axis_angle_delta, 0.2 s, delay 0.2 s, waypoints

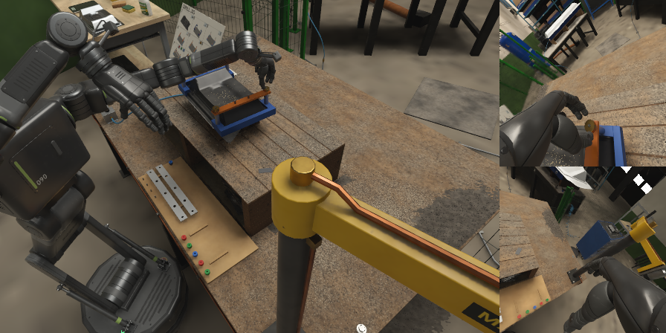R 431 71 639, 0 0 -100, 100 0 0, 96, tips 15 -12 123, 21 106 124, 4 106 125, -13 107 122, -28 104 102. L 548 632 414, 0 0 -100, -16 -99 0, 31, tips 15 -23 124, 24 -69 125, 6 -70 124, -10 -40 65, -21 -39 59. Base. Camera 885 -399 1090, -27 63 -73, 94 33 -5

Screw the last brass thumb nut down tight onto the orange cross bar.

right position: 0.0 0.0 0.0; rotation: 0.75 -0.66 -0.01 0.2
left position: 0.0 0.0 -2.0; rotation: -0.17 -0.10 0.98 2.6; gripper: 3.5; thumb: 0.0 0.2 0.0; index: 0.0 -0.2 0.0; middle: -0.1 -0.1 0.1; ring: 0.0 0.0 0.1; little: 0.0 0.0 0.1
base: 0.0 0.0 0.0
